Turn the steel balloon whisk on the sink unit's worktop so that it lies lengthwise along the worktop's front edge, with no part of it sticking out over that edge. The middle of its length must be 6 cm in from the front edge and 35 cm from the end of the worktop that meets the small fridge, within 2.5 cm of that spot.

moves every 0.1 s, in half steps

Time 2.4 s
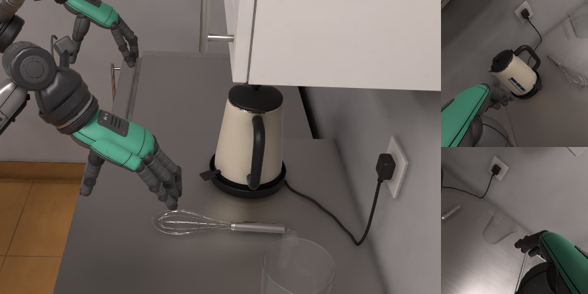C537 R474627393500600500600500505096t515488623i521606624m504606625r487607622l472604602e401633349 L445632495499600501400499496096t515512623i521394624m504394625r487393622l472396602e378639542

Lm500501500r500501500
L510504494502506498500t500494501i500506501m500506500r500506500l500504502
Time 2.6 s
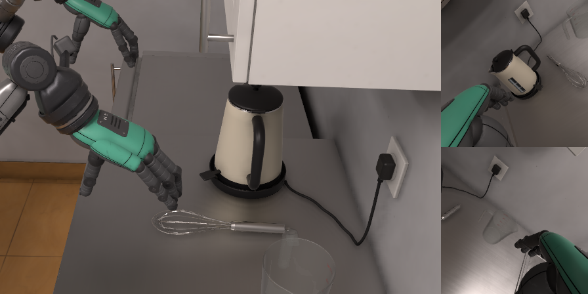C537 R474627393500600500600500504096t515488623i521606624m504606625r487607622l472604602e401633349 L445632495499600501400499497096t515512623i521395624m504394625r487394622l472396602e378639542

L526510483504514496500t500489501i500511501m500512500r500512500l500509504
L543520471508524494500t500488501i500512501m500512500r500512500
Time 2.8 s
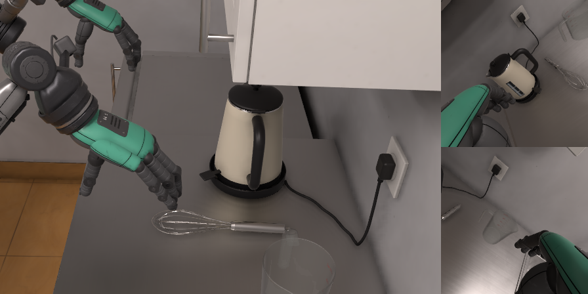C537 R474627393500600500600500505096t515488623i521606624m504606625r487607622l472604602e401633349 L448633493501600502400501503086t515504624i521403626m504402625r488402622l472402605e379640542

L559528460512530490500t500487500i500512500m500512500r500512500
L567536454512534488500t500488500i500511500m500512500r500512500l501506503
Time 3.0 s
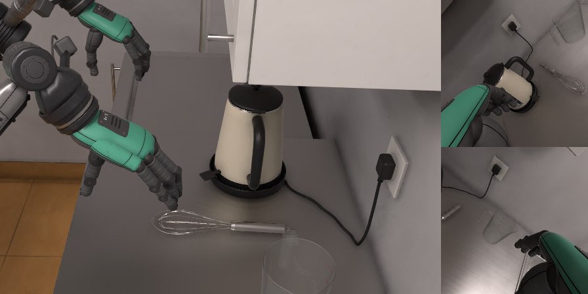C537 R474627393500600500600500505096t515488623i521606624m504606625r487607622l472604602e401633349 L455636489505600507401504514071t515497624i521410626m504409625r488409622l472404606e382640540

R498498500 L569540454512536488500t500488500i500511500m500512500r500512500l501510503
R498498500 L569544456512538488500t500494500i500502500m500502500r500506500l501510502e530514487
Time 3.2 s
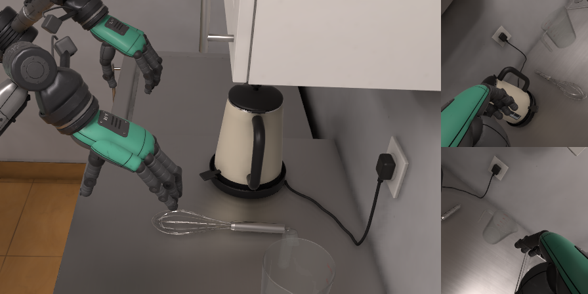C537 R474627393500600500600500505096t515488623i521606624m504606625r487607622l472604602e401633349 L462640485510599510404507527057t515489624i521417626m504417625r488417622l473412609e386642539

L567546456512538488500t501481498i500509499m500504499r500504500l500508501
L567550456512538486500t500498500i500503500m500502500
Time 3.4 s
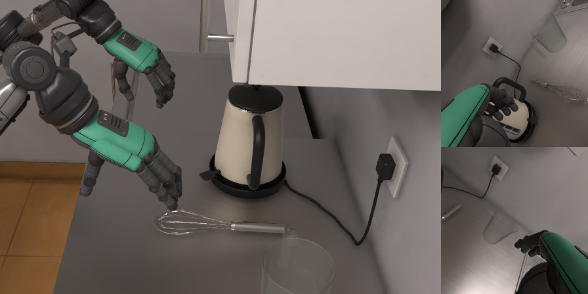C537 R474627393500600500600500505096t515488623i521606624m504606625r487607622l472604602e401633349 L469645480515598512409509540047t516481624i521420625m504417625r488418622l473416609e389643537

L567552456512536486500t500488498i500509499m500507499
L565554456512536486500t499507500i500498500m500501500l500501500
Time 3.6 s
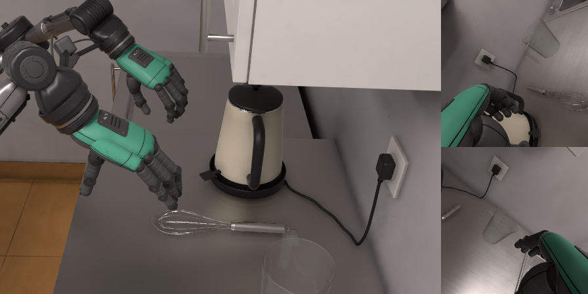C537 R474627393500600500600500505096t515488623i521606624m504606625r487607622l472604602e401633349 L477651476521597514415511552042t515479623i521423625m504421625r488419622l473417609e393646536

L563556458512536488500t500506500
L561556460512538488500t500508501
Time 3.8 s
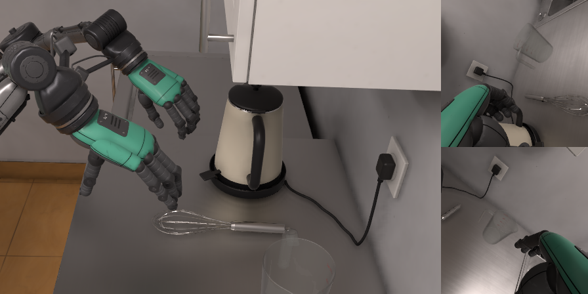C537 R474627393500600500600500505096t515488623i521606624m504606625r487607622l472604602e401633349 L483656472527595515423512563050t515485624i521420625m504420625r488419622l473417609e397648534

L561556462512538488500e532526481
L559556462512538486500e533524477
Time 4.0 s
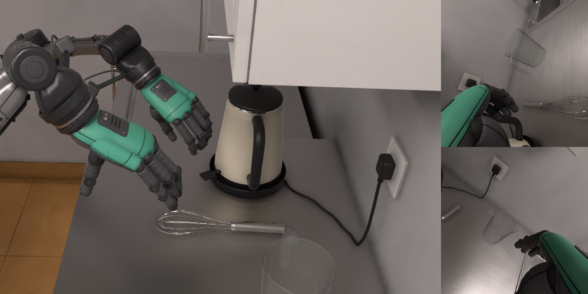C537 R474627393500600500600500505096t515488623i521606624m504606625r487607622l472604602e401633349 L490662468533593515433512573052t515487624i521420625m504419625r488419622l473417609e400651531

L555556463512536486500e531526477
L553556467512536488500
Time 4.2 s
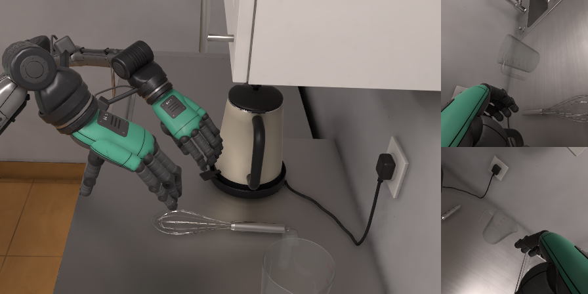C537 R474627393500600500600500505096t515488623i521606624m504606625r487607622l472604602e401633349 L496667464539591514443511582052t515487624i521420625m504419625r488419622l473417609e404654529

L551554469512536488500
L549552471512536488500
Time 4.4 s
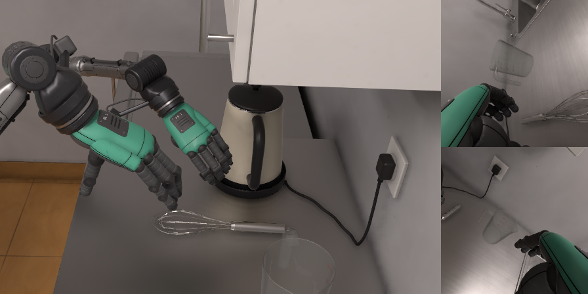C537 R474627393500600500600500505096t515488623i521606624m504606625r487607622l472604602e401633349 L501673461544589513455510589052t515487624i521420625m504419625r488419622l473417609e407657526

L545550471512536488500
L541546475512536488500
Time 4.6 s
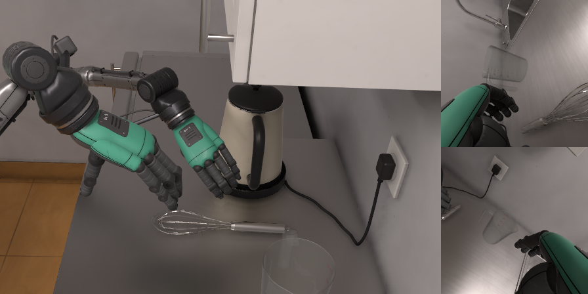C537 R474627393500600500600500505096t515488623i521606624m504606625r487607622l472604602e401633349 L506678458549587510467507594052t515487624i521420625m504419625r488419622l473417609e410660522

L537542477512536486500
L532536481512534488500
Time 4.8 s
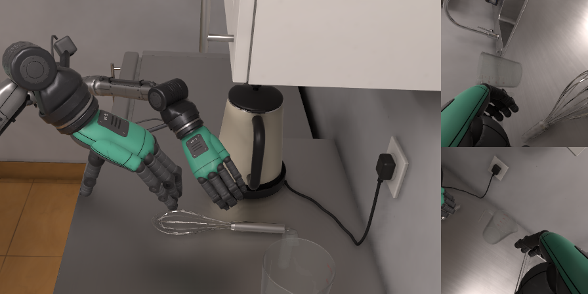C537 R474627393500600500600500505096t515488623i521606624m504606625r487607622l472604602e401633349 L510682455554584507480505598052t515487624i521420625m504419625r488419622l473417609e413664519

L526528485510530490500
L518518490508522492500
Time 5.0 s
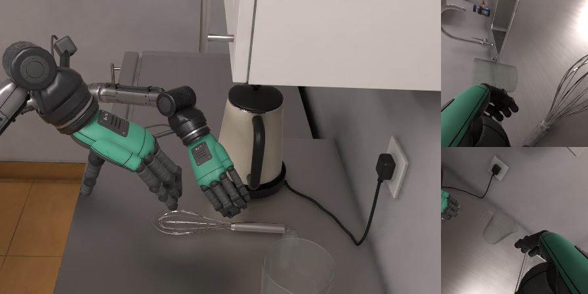C537 R474627393500600500600500505096t515488623i521606624m504606625r487607622l472604602e401633349 L513684454557582504490502599052t515487624i521420625m504419625r488419622l473417609e415666516

L512512494506516494500
hold
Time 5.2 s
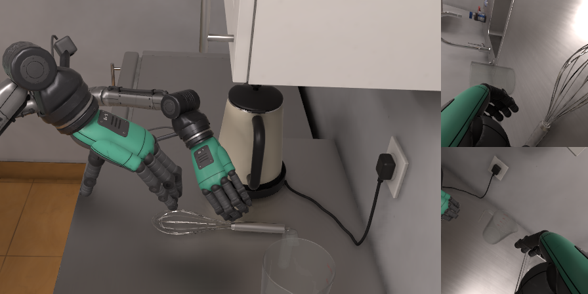C537 R474627393500600500600500505096t515488623i521606624m504606625r487607622l472604602e401633349 L514686453559581503495501600052t515487624i521420625m504419625r488419622l473417609e416667514

L502502498
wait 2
L500500500t500499500i500501500
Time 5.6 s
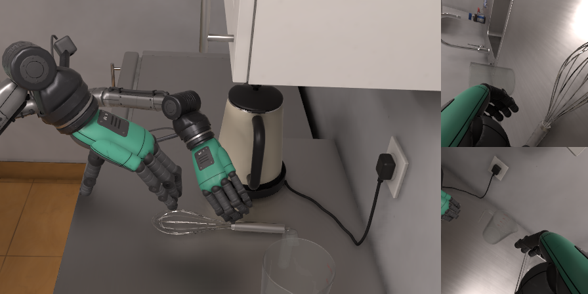C537 R474627393500600500600500505096t515488623i521606624m504606625r487607622l472604602e401633349 L514686453559581503495501600052t515487624i521420625m504419625r488419622l473417609e416668513

L506510502t500494500i500505500m500504500r500505500l500505500
L516526502
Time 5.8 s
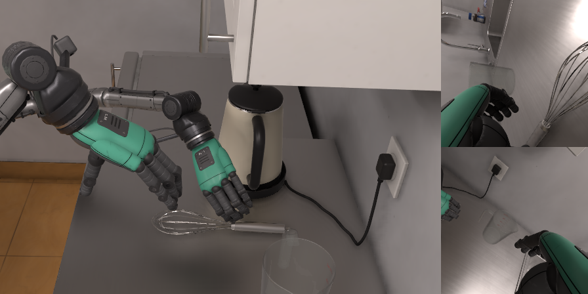C537 R474627393500600500600500505096t515488623i521606624m504606625r487607622l472604602e401633349 L514686453559581503495501600050t515485624i521421625m504420625r488420622l473418609e416668513

L522546501i500505500m500504500r500505500l500505500
L522558501502502500500t500496500i500504500m500504500r500504500l500504500e506520488
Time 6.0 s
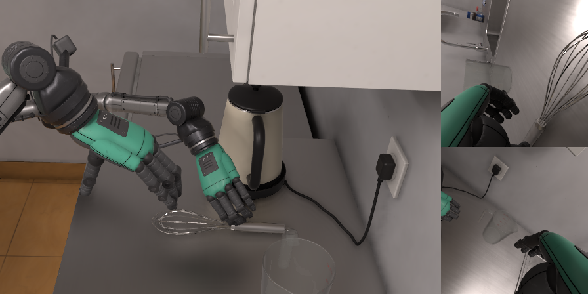C537 R474627393500600500600500505096t515488623i521606624m504606625r487607622l472604602e401633349 L517691453559581503495501600043t515482624i521424625m504423625r488424622l473422609e417670511

L514552502m500504500
L508540502t500497500i500501500m500500501r500502500
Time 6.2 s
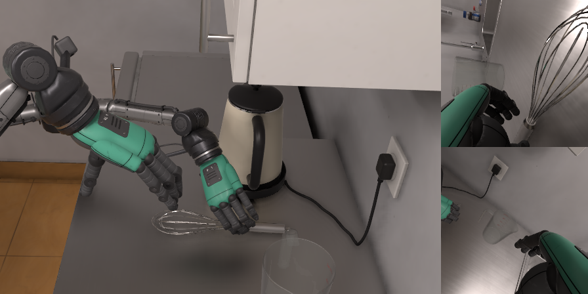C537 R475627393500600500600500505096t515488623i521606624m504606625r487607622l472604602e401633349 L518697453559581503496500600038t515480624i521427625m504426625r488426622l473425609e418672510

L502526502t501485497i500508499m500503500
L500518500t500497500i500501500m500501500
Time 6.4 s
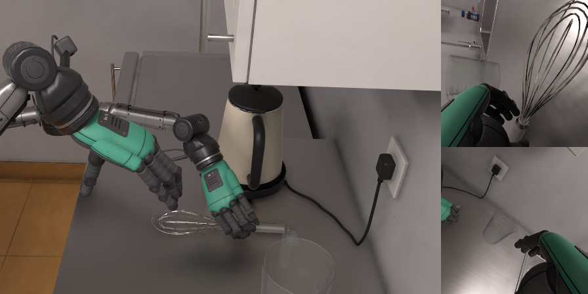C537 R474627393500600500600500505096t515488623i521606624m504606625r487607622l472604602e401633349 L519700453559581503496500600034t516476624i521428625m504426625r488427622l473425609e418674510

L500512500t501488497i500507499m500505499
L500508500t499508501i500496500m500501500
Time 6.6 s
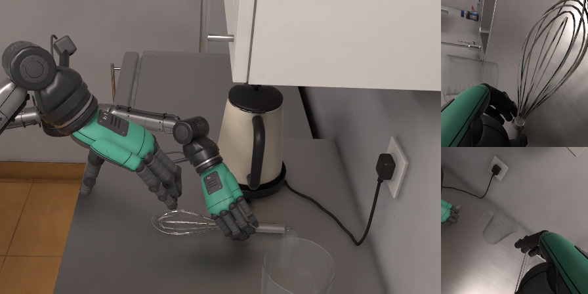C537 R474627393500600500600500505096t515488623i521606624m504606625r487607622l472604602e401633349 L519701453559581503496500600027t516472623i521431625m504428625r488427622l473425609e418674511

hold
Li500495501
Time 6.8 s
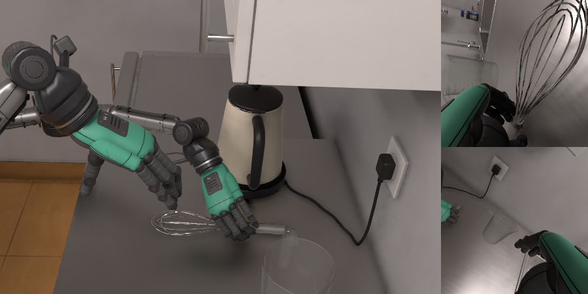C537 R474627393500600500600500505096t515488623i521606624m504606625r487607622l472604602e401633349 L519701453559581503496500600030t515475624i521431624m504429625r488427622l473425609e418674511

hold
Li501496501m500499500
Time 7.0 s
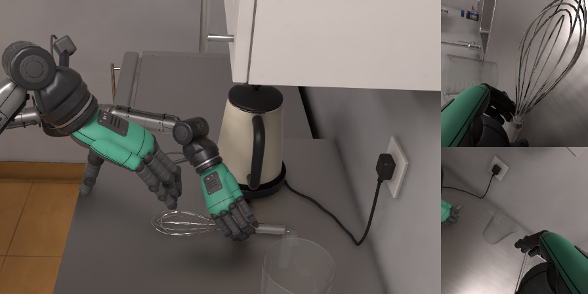C537 R474627393500600500600500505096t515488623i521606624m504606625r487607622l472604602e401633349 L519701454559581503496500600035t515479624i520429625m504428625r488427622l473425609e418674511

Lt500498500i501499501m500502500r500503500l500503500
L500498500t500495500i501503500m500504500r500505500l500505500
L500494500r500505500l500505500
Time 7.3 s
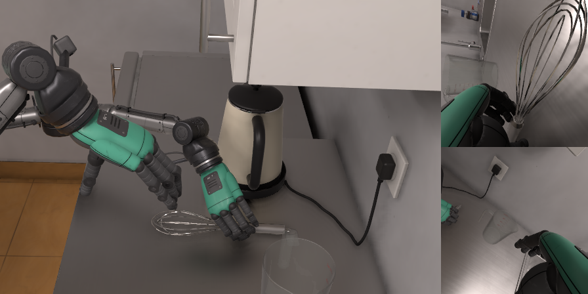C537 R474627393500600500600500505096t515488623i521606624m504606625r487607622l472604602e401633349 L519701453559581502496500600032t515477624i521430625m504430625r488429622l472428609e418674511

L500494500i500504500m500504500r500505500l500505500
L500494500t500497500i500504500m500504500r500505500l500505500
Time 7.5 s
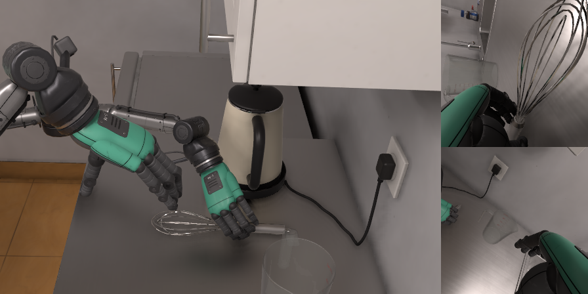C537 R474627393500600500600500504096t515488623i521606624m504606625r487607622l472604602e401633349 L519701453559581503496500600026t515474624i521432625m504432625r488432622l472431609e418674511

Lt500497500m500504500r500505500l500505500
Lt500497500i500504500m500504500r500505500l500505500
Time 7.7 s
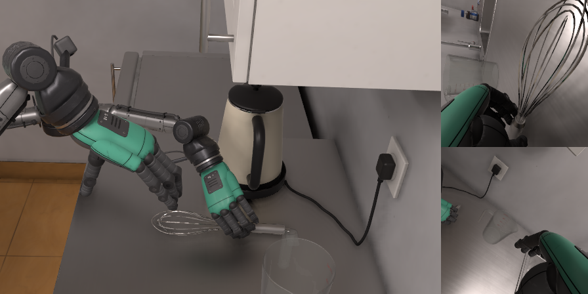C537 R474627393500600500600500505096t515488623i521606624m504606625r487607622l472604602e401633349 L519700453559581503496500600023t515472624i521435625m504435625r488436622l472434609e418674511

Lt500497500i500504500m500505500r500505500l500505500
Lt500497500i500504500m500505500r500505500l500505500
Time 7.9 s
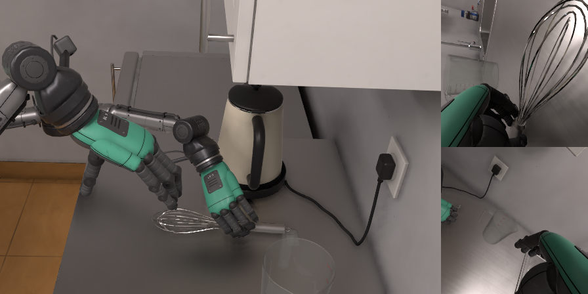C537 R474627393500600500600500505096t515488623i521606624m504606625r487607622l472604602e401633349 L519700453559581503496500600019t515471624i521437625m504437625r488439622l472437609e418674511

Lt500496500i500504500m500505500r500505500l500505500
Lt500501500i500504500m500499500r500505500l500505500
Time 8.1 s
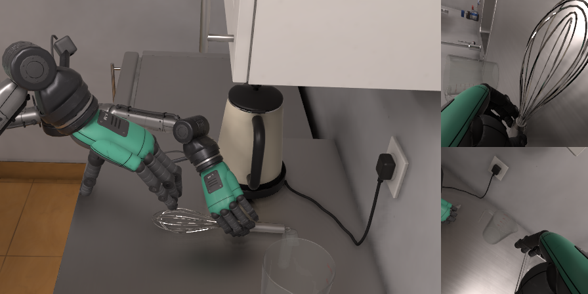C537 R474627393500600500600500505096t515488623i521606624m504606625r487607622l472604602e401633349 L519700453559581503496500600016t515470624i521439625m504439626r488442622l472440609e418674511

Li500504500r500505500l500505500
L500498502t500497500i499500500m500502500r500502500l500502500
